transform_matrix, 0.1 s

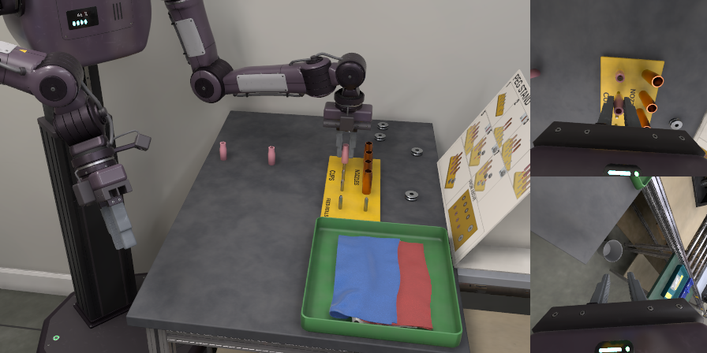R 574 -193 1003, 53 0 -85, 85 0 53, 31. L 443 452 896, 0 0 -100, 75 66 0, 17. Base. Camera 1357 -510 1604, -68 53 -51, 62 79 -1
right matrix: 0.001 0.848 0.531 0.574 1.000 0.001 -0.003 -0.193 -0.004 0.531 -0.847 1.003; gripper: 0.031
left matrix: -0.664 0.747 0.002 0.443 0.747 0.664 -0.001 0.452 -0.002 0.001 -1.000 0.896; gripper: 0.017
base: 0.000 0.000 0.000

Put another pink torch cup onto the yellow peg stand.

right matrix: 0.001 0.847 0.531 0.574 1.000 0.001 -0.002 -0.193 -0.002 0.531 -0.847 1.003
left matrix: -0.664 0.747 0.002 0.442 0.747 0.664 -0.002 0.451 -0.002 0.000 -1.000 0.890; gripper: 0.013
